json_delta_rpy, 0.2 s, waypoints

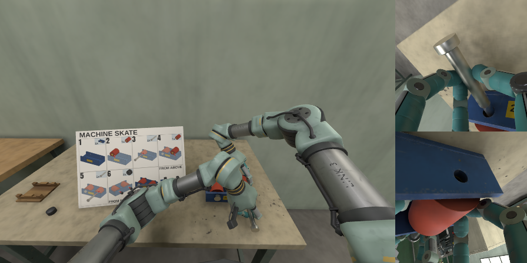R 472 -266 55, -48 -44 -76, -9 -83 54, 39, tips 0 -60 146, 10 6 144, -10 6 144. L 359 -234 45, -7 -50 -87, 12 86 -50, 8, tips 0 23 147, 6 -4 146, -5 -4 147. Base. Camera 118 -13 515, 87 -10 -48, -12 -99 0

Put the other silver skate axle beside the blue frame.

{"right": {"position": {"x": 0.6, "y": 0.2, "z": 2.5}, "grip": 0.17, "thumb": {"thumb_x": 0.0, "thumb_y": 19.2, "thumb_z": -0.5}, "index": {"index_x": -1.6, "index_y": -11.4, "index_z": -4.0}, "middle": {"middle_x": -0.1, "middle_y": -7.4, "middle_z": -2.2}}, "left": {"position": {"x": 7.3, "y": -0.7, "z": 1.5}, "rotation": {"roll": 0.5, "pitch": -0.2, "yaw": -0.6}, "grip": 0.04, "thumb": {"thumb_x": 0.0, "thumb_y": -13.2, "thumb_z": -5.7}, "index": {"index_x": -15.9, "index_y": 9.5, "index_z": -10.7}, "middle": {"middle_x": 15.7, "middle_y": 9.9, "middle_z": -11.5}}, "base": {"forward": -0.1, "left": -0.4, "turn_left": 0.0}}
